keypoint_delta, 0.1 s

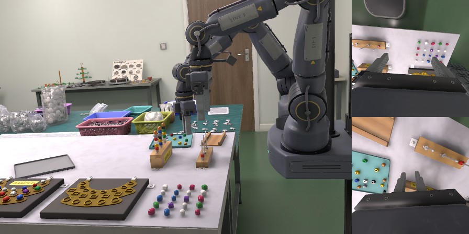R 16 351 1387, 0 100 0, 24 0 -97, 22. L 65 218 1069, 0 100 0, -20 0 -98, 110. Base. Camera 1297, -2 21 98, 100 8 0

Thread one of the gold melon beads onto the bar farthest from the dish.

R486521551500499500499499500 L500500500501500500501500500 B500500500
